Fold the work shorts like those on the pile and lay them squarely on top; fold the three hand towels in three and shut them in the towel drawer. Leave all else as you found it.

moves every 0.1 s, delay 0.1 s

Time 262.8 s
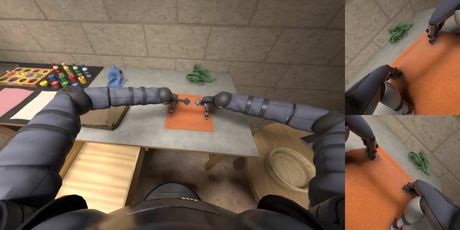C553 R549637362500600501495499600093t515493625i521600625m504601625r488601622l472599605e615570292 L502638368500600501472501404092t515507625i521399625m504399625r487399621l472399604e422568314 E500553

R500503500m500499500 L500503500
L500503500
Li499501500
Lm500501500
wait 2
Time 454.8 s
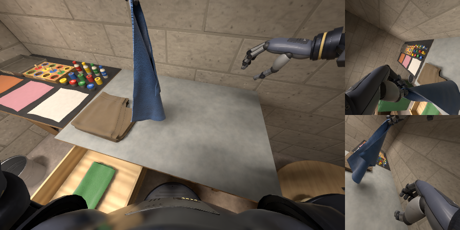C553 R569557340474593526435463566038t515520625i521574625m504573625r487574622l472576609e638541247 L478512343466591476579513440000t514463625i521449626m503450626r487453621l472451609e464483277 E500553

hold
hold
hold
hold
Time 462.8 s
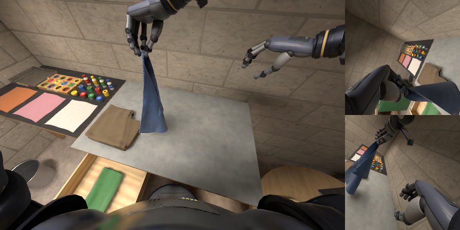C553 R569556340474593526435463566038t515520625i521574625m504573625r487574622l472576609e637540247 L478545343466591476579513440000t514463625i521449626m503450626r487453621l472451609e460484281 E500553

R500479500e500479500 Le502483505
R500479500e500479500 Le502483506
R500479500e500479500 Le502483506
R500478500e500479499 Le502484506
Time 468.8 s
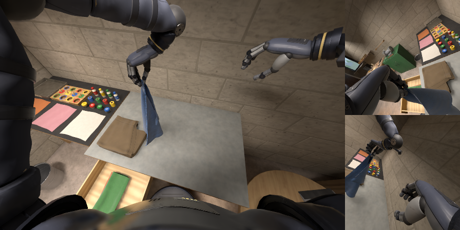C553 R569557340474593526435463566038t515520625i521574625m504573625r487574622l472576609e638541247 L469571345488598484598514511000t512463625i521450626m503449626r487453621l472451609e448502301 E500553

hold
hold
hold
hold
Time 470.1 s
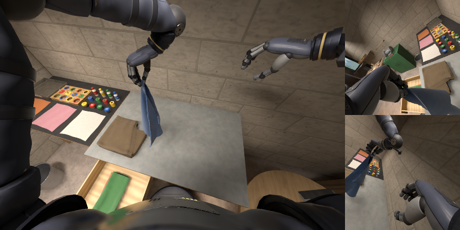C553 R569557340474593526435463566038t515520625i521574625m504573625r487574622l472576609e638541247 L469571345488598484598514511000t512463625i521450626m503449626r487453621l472451609e448502301 E500553

R500500500500501500500
R502502500
R504505499498503500500
R507510499496505500500
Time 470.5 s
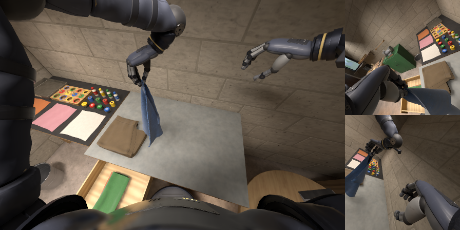C553 R570558340474593526436464568038t515520625i521574625m504573625r487574622l472576609e638542247 L469571345488598484598514511000t512463625i521450626m503449626r487453621l472451609e448502301 E500553

R509514498495507500500
R512518498494508501500
R514521497493510501500
R515525496491513501500
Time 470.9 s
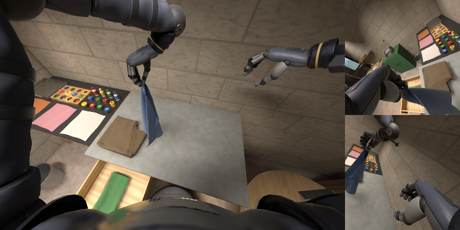C553 R575566339476595520445469578038t515520625i521574625m504573625r487574622l472576609e638546244 L469571345488598484598514511000t512463625i521450626m503449626r487453621l472451609e448502301 E500553

R515528496490514501500
R515531495490515502500
R515534495490517503500
R513536494490519504500e500517491
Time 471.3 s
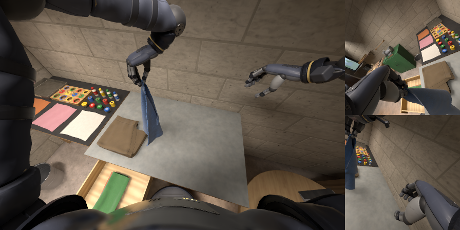C553 R581577337476596512462479590038t515520625i521574625m504573625r487574622l472576609e639550241 L469571345488598484598514511000t512463625i521450626m503449626r487453621l472451609e448502301 E500553

R510537494490519504500e500523494 Le500500499
R506538495490520505500e498526498
R501541496491522506500e497531498
R495541497492521507500e496530500
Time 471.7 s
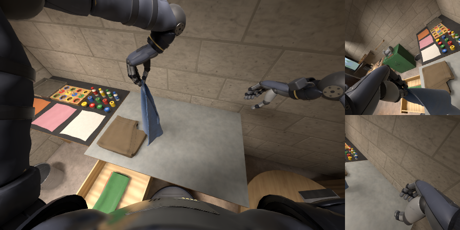C553 R584593335472596506491492599038t515520625i521574625m504573625r487574622l472576609e639558238 L469571345488598484598514511000t512463625i521450626m503449626r487453621l472451609e448501301 E500553

R490536498494520507500e495527503
R485534500495520507500e494529506
R480532501497520508500e492530509
R476529502498519508500e490531511
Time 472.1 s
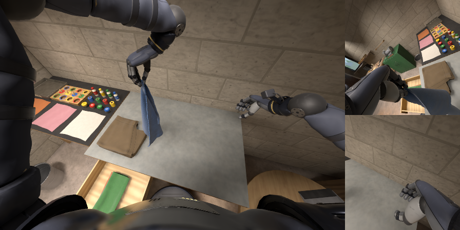C553 R578610335462592509525501597038t515520625i521574625m504573625r487574622l472576609e636575240 L469571345488598484598514511000t512463625i521450626m503449626r487453621l472451609e448501301 E500553

R473529503499519508500e488532514
R470527504500518508500e486531517
R468526503501517507500e483531519
R466524502502517506500e481531520
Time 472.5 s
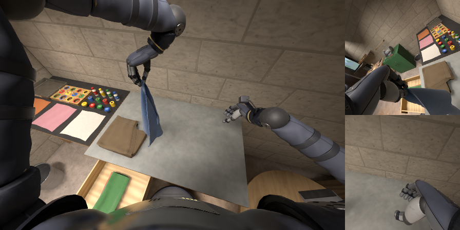C553 R567620337456588517546506588038t515520625i521574625m504573625r487574622l472576609e632585245 L469571345488598484598514511000t512463625i521450626m503449626r487453621l472451609e448501301 E500553

R464520502503516506500e479530522
R462515501505514506500e476526524
R461510501507513505500e476525524
R460505499508513506500e474523524
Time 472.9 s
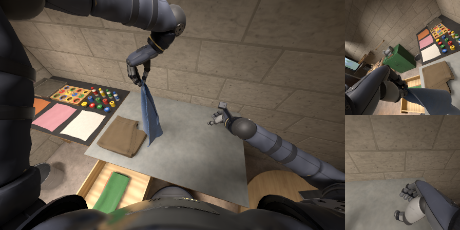C553 R551628338454583533564506576038t515520625i521574625m504573625r487574622l472576609e623598254 L469571345488598484598514511000t512463625i521450626m503449626r487453621l472451609e448501301 E500553

R461501497509512506500e473520524
R462498496510510506500e474517522
R464496494511509506500e474516521
R467495492511509507500e474514519
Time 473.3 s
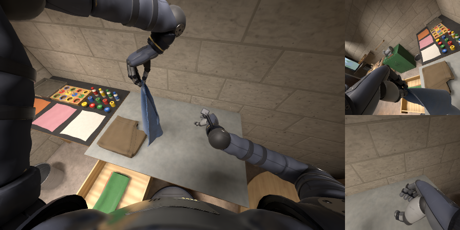C553 R535628337454573551576502565038t515520625i521574625m504573625r487574622l472576609e612607264 L469571345488598484598514511000t512463625i521450626m503449626r487453621l472451609e448501301 E500553

R470494490510508506500e474513517
R474493488510507506500e475511515
R477492488509506505500e477509513
R480492488508505505500e479508511
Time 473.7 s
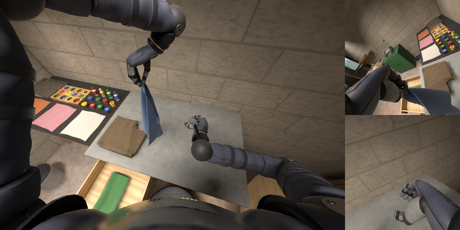C553 R522624333455558568584500555038t515520625i521574625m504573625r487574622l472576609e598613273 L469571345488598484598514511000t512463625i521450626m503449626r487453621l472451609e448501301 E500553

R482493489508504505500e481506509
R486494490507503504500e484505507
R489494492505503503500e488504505
R493495494504502503500e491502504
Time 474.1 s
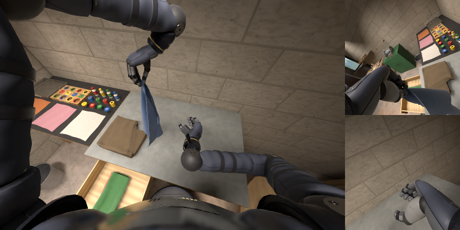C553 R515621329456548576586500550038t515520625i521574625m504573625r487574622l472576609e591615276 L469571345488598484598514511000t512463625i521450626m503449626r487453621l472451609e448501301 E500553

R496497496e495501502
R498499498501500501500e498501501
hold
hold
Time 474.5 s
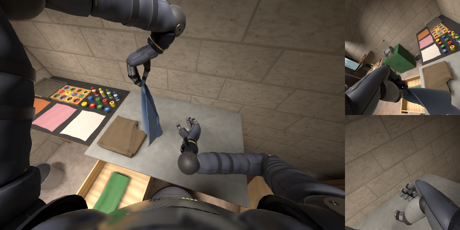C553 R514620328456545577587500550038t515520625i521574625m504573625r487574622l472576609e590615277 L469571345488598484598514511000t512463625i521450626m503449626r487453621l472451609e448501301 E500553

hold
R494500499500501500500e491507495
R486501497500502500500e480515490
R478501496501503500500e469520488
R473501495501504500500e462521487
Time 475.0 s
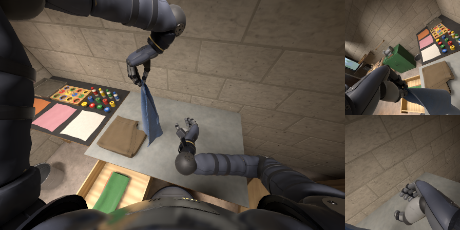C553 R510620327457545578588500548038t515520625i521574625m504573625r487574622l472576609e582621274 L469571345488598484598514511000t512463625i521450626m503449626r487453621l472451609e448501301 E500553

R468501494501505500500e455521483
R467501494501505501500e452520479
R468501494501505501500e455516478
R471501495502505500500e459511480
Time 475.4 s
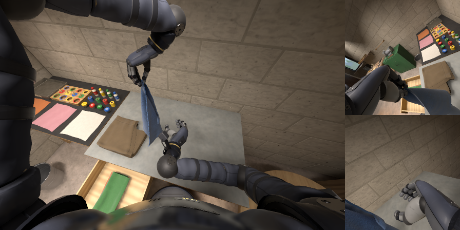C553 R499621326462544581591500542038t515520625i521574625m504573625r487574622l472576609e568627268 L469571345488598484598514511000t512463625i521450626m503449626r487453621l472451609e448501301 E500553

R476500496501504500500e467507481
R483500497e475505482
R491500498500501501500
hold
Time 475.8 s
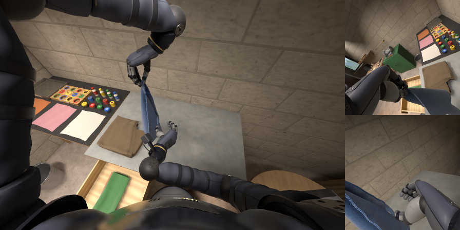C553 R489621324467543584593500537038t515520625i521574625m504573625r487574622l472576609e553631260 L469571345488598484598514511000t512463625i521450626m503449626r487453621l472451609e448501301 E500553

R501500500501500500500
hold
R500500500
R498501502e497501497
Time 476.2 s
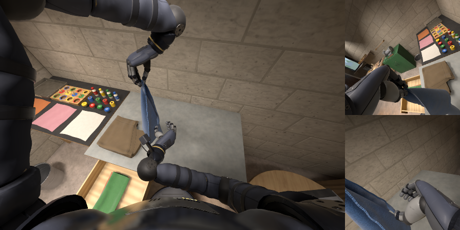C553 R488621324467542584593500537038t515520625i521574625m504573625r487574622l472576609e552631259 L469571345488598484598514511000t512463625i521450626m503449626r487453621l472451609e448501301 E500553

R496503505e495502495
R495505508e494500498
R494506511
R494507514
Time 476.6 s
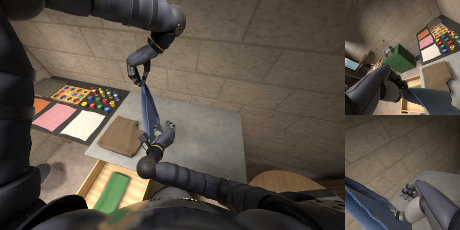C553 R486622327467542584593500537038t515520625i521574625m504573625r487574622l472576609e550631258 L469571345488598484598514511000t512463625i521450626m503449626r487453621l472451609e448501301 E500553

R494507515e498496513
R495507515e501493521
R495507515e502492522
R496507514e500494517
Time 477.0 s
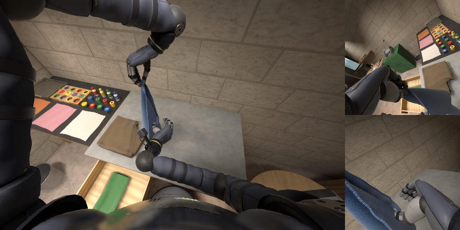C553 R484626333467542584593500537038t515520625i521574625m504573625r487574622l472576609e549629265 L469571345488598484598514511000t513463625i521450626m503449626r487453621l472451609e448501301 E500553

R497506513e500495514
R498504510e500496511 L500499499
R498503507
R499502504
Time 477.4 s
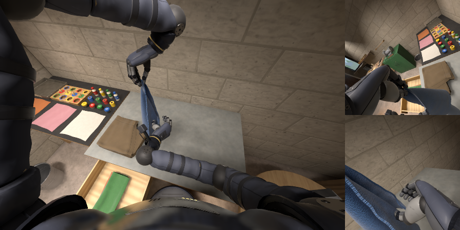C553 R483628338467542584593500537038t515520625i521574625m504573625r487574622l472576609e549627269 L469571345488598484598514511000t513463625i521450626m503449626r487453621l472451609e448501301 E500553

hold
hold
hold
hold
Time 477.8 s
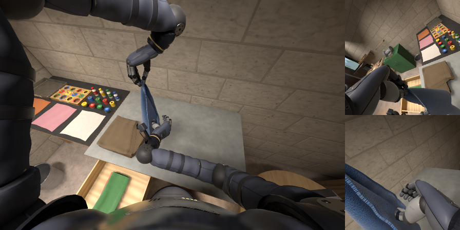C553 R482628339467542584593500537038t515520625i521574625m504573625r487574622l472576609e549627270 L469571345488598484598514511000t513463625i521450626m503449626r487453621l472451609e448501301 E500553

hold
hold
hold
hold
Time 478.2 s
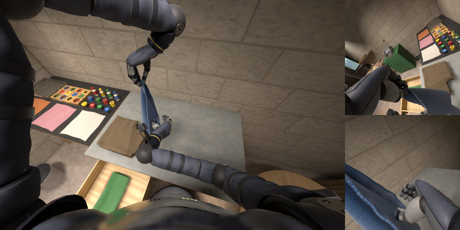C553 R482628339467542584593500537038t515520625i521574625m504573625r487574622l472576609e549627270 L469571345488598484598514511000t513463625i521450626m503449626r487453621l472451609e448501301 E500553

hold
hold
hold
hold
